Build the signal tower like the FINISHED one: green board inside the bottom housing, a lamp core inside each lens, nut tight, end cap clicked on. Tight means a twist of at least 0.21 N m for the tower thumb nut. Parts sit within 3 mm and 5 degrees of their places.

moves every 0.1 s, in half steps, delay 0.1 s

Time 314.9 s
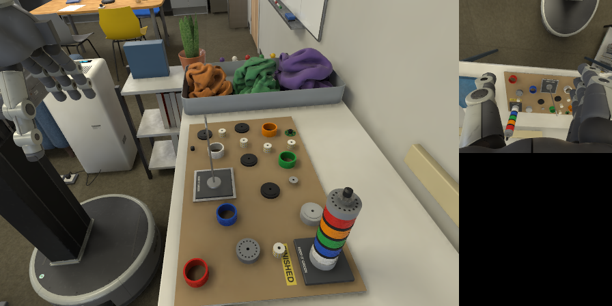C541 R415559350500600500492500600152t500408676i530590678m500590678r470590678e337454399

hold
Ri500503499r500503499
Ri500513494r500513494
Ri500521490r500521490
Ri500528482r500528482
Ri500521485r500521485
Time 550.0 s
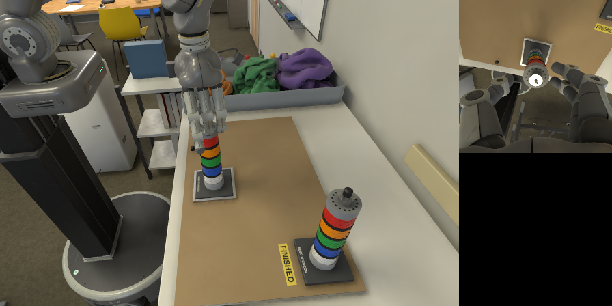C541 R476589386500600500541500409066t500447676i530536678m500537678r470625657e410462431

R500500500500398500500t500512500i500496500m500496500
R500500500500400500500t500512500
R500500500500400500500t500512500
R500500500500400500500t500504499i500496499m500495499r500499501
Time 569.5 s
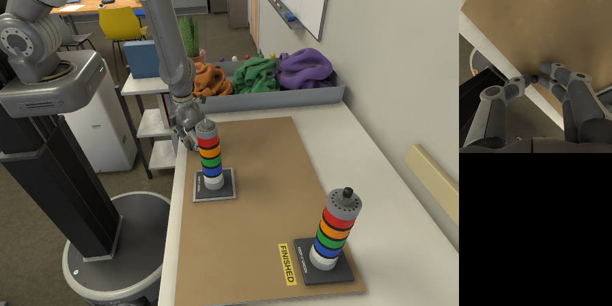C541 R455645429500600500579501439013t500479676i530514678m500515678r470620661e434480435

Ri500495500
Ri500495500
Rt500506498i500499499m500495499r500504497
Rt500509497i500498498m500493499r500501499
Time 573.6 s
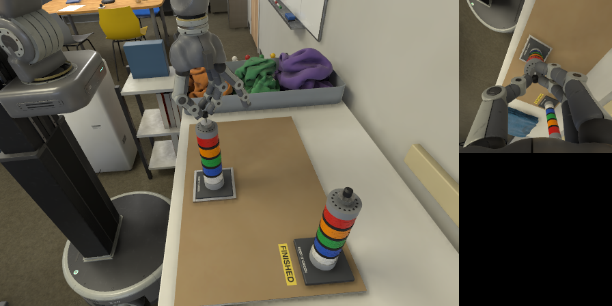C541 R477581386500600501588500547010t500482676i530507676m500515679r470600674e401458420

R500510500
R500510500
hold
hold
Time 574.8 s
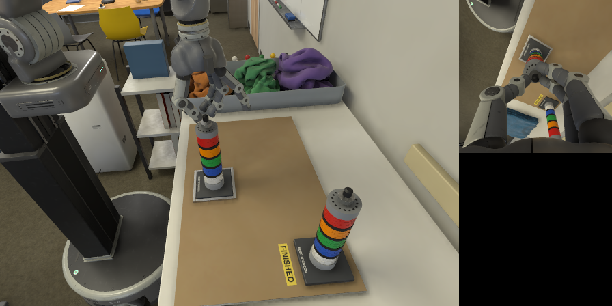C541 R477583386500600501588500547017t500478676i530510676m500519679r470600674e402458419

Ri500508501m500501499r500516490
Rt500501499i500505501r500514490
Rt500501500r500512491
hold
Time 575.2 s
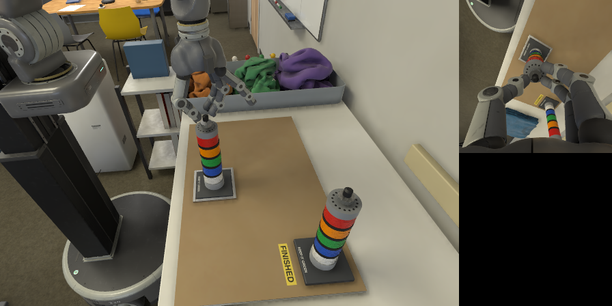C541 R477583386500600501588500547020t500477676i530519678m500520678r470618662e402458419

Rr500506496
R500498500r500503497
R500492500
R500486500r500501499
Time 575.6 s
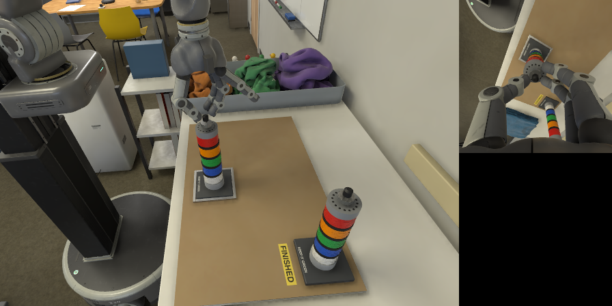C541 R477583386500600501588500547019t500478676i530520678m500520678r470624658e402458419

R500484500
R500488500
hold
R500498500
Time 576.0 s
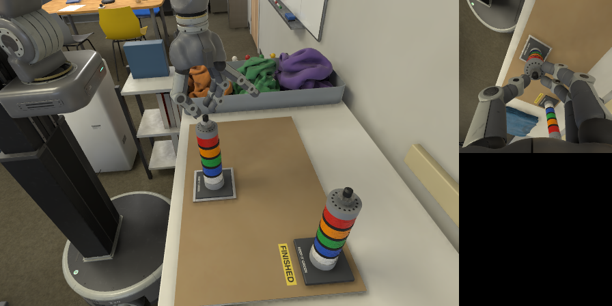C541 R477580386500600500588500547019t500478676i530520678m500520678r470625657e401458420

Rt500504500i500497500m500496500
R500500500t500505500i500496500m500495500
Rt500505500m500495500
Rt500505500i500496500m500495500
Rt500505500i500496500m500495500
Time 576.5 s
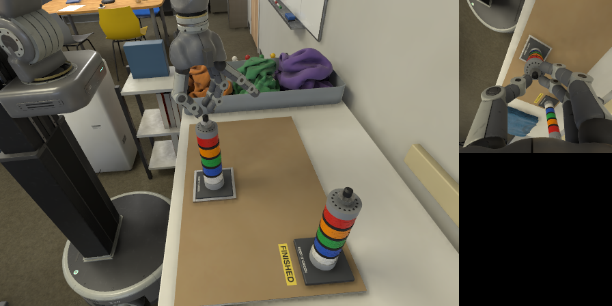C541 R477580386500600500588500547011t500482676i530516678m500516678r470625657e401458420

Rt500505500i500496500m500495500
Rt500505500i500496500m500495500
Rt500505500i500496500m500495500
Rt500505500i500496500m500495500
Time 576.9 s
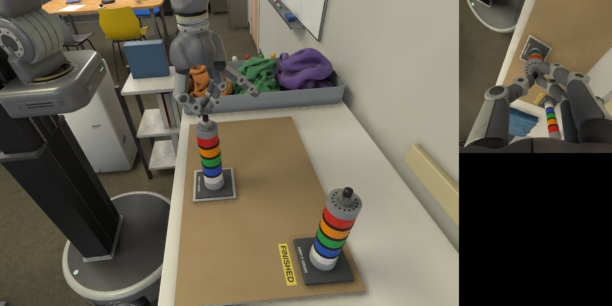C541 R477580386500600501588500547000t500488676i530511678m500510678r470625657e401458420

Ri500496500m500497500
Rt500503499i500498500m500497499r500499501
Rt500504498i500498499m500495498r500494505
Rt500504498r500493506
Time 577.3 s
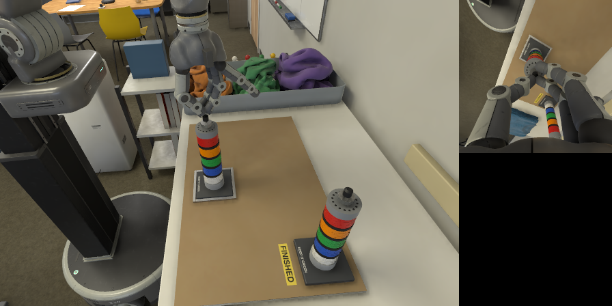C541 R477580386500600501588500547000t500489676i530508678m500509679r470624657e401458420

Rr500493506
R500504500r500492506
R500510500
R500510500
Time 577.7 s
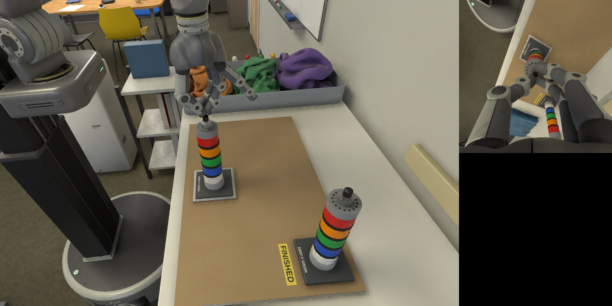C541 R477581386500600501588500547000t500490676i530507677m500509679r470614665e401458419

R500510500r500496502
R500510500t500506498i500498500m500494498r500499500
R500512500t500505498r500502499
R499516498498500501500r500504498
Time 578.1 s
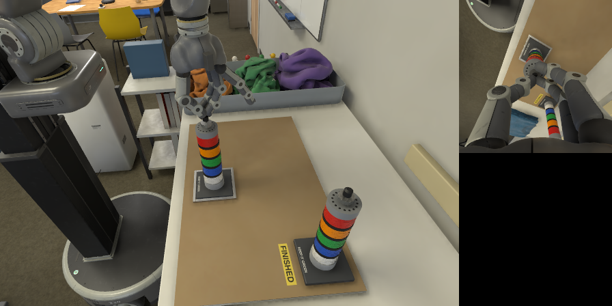C541 R477582386500600500588500547000t500491675i530506677m500509679r470612666e402458419

R499518498r500504498
R500522500
R500522500
R499524498
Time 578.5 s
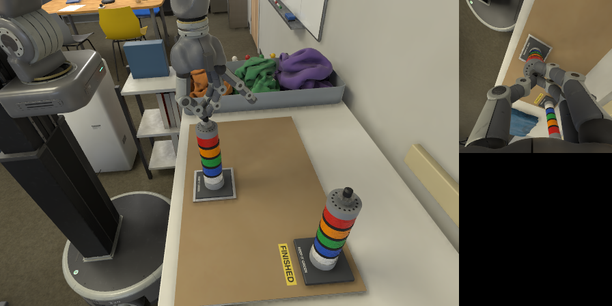C541 R477582386501600500588500547000t500491675i530505677m500509678r470616664e402458419

Rr500501499
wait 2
R500512500r500499500
R500504500
R500496500t500499500i500504500m500498499r500502499
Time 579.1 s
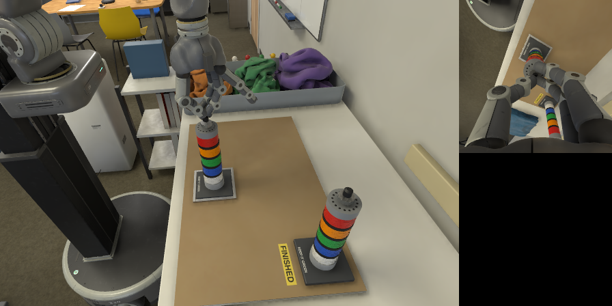C541 R477582386500600500588500547000t500492675i530505677m500509678r470617664e402458420

R500490500t500492500i500511501m500506499r500506495
R500490500t500486501i500515501m500511499r500508494
Rt500487501m500511500r500505495
Rr500505496
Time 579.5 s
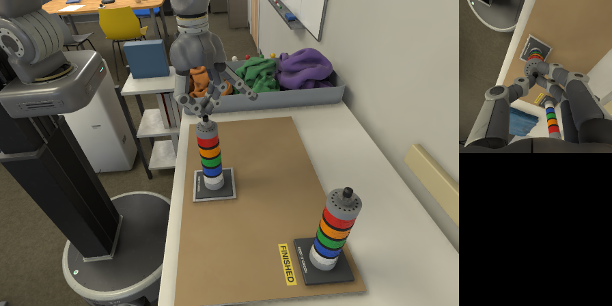C541 R477581386500600500588500547004t500486675i530513677m500513678r470620662e401458420

R502504499r500504496
R500510500r500504496
R500514500i500501500r500502498
R500514500
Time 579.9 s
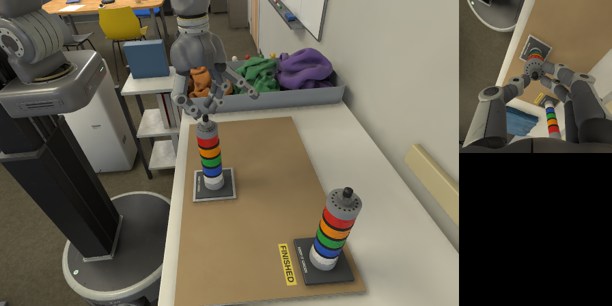C541 R477582386500600500588500547020t500477676i530520678m500520678r470624657e402458420

R500512500
R500510500
R499508498
hold
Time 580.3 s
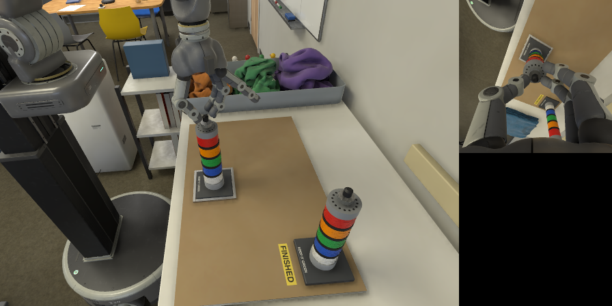C541 R477584386500600500588500547020t500477676i530521678m500520678r470625657e403459419

hold
Rt500505500i500496500m500495500
Ri500495500
Rt500505500m500494500
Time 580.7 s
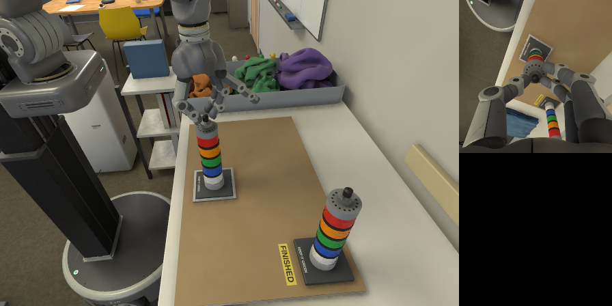C541 R477585385500600500588500547015t500480676i530519678m500518678r470625657e403459419

Rt500505500i500495500m500495500
Rt500501499i500499500m500499499
Rt500504498i500499499m500497498r500498502
Rt500506497i500497498m500494497r500493506
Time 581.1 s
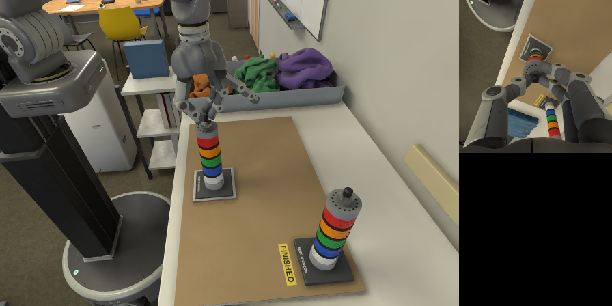C541 R477585385500600500588500547012t500481676i530515678m500517678r470625657e403459419

Rt500507497
Rr500493506
Rr500492506
Rt500506498r500492506
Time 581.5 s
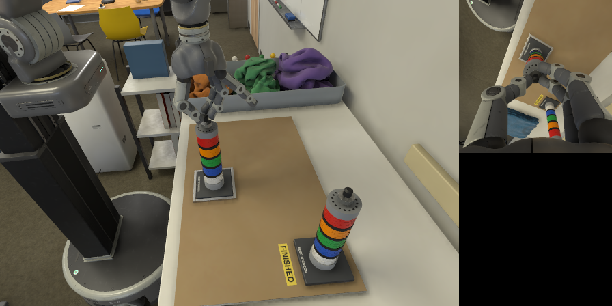C541 R477585385500600500588500547011t500482675i530513676m500516678r470617664e403459419

Rr500492506
Rr500492505
Rr500492505
R501498502
